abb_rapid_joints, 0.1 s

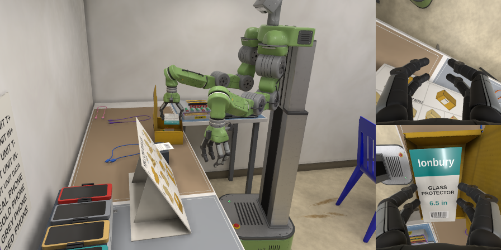R joints -23 12 74 21 51 -136 74, 552 0 920, 0 0 -100, 100 0 0, 80, tips 19 -49 147, 18 47 146, -18 48 146, -18 -48 146. L joints 50 -3 86 29 59 -147 -45, 375 551 934, 0 0 -100, -59 81 0, 36, tips 18 26 146, 18 -26 147, -18 -26 146, -18 26 147. Torso joints 670. Base. Camera 534 1557 1464, -5 -93 -35, -100 4 3
T_ROB_R: MoveAbsJ [-22.7,12.5,73.9,20.7,50.9,-135.7,73.6], vmax, fine, tool0;
T_ROB_R: g_MoveTo 80.0;
T_ROB_R: Set_thumb [18.5,-49.3,146.8];
T_ROB_R: Set_index [18.4,46.7,146.4];
T_ROB_R: Set_middle [-18.4,47.5,146.5];
T_ROB_R: Set_ring [-18.4,-48.2,146.2];
T_ROB_L: MoveAbsJ [50.3,-3.1,86.4,28.9,59.1,-146.5,-45.5], vmax, fine, tool0;
T_ROB_L: g_MoveTo 35.8;
T_ROB_L: Set_thumb [18.0,25.7,146.5];
T_ROB_L: Set_index [18.4,-26.2,147.1];
T_ROB_L: Set_middle [-18.4,-26.3,146.3];
T_ROB_L: Set_ring [-18.4,25.5,146.6];
Set_torso [670.4];
Set_base [0.0,0.0,0.0];

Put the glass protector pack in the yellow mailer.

T_ROB_R: MoveAbsJ [-22.0,14.7,67.1,22.0,48.0,-130.7,69.1], vmax, fine, tool0;
T_ROB_R: g_MoveTo 65.1;
T_ROB_R: Set_thumb [18.6,-43.1,146.9];
T_ROB_R: Set_index [18.4,35.6,146.2];
T_ROB_R: Set_middle [-18.4,37.2,146.4];
T_ROB_R: Set_ring [-18.4,-37.1,146.2];
T_ROB_L: MoveAbsJ [50.3,-3.0,86.4,28.9,59.0,-146.5,-45.4], vmax, fine, tool0;
T_ROB_L: Set_thumb [18.0,25.5,146.1];
T_ROB_L: Set_index [18.4,-26.7,147.2];
T_ROB_L: Set_middle [-18.4,-26.6,146.4];
T_ROB_L: Set_ring [-18.4,25.7,146.3];
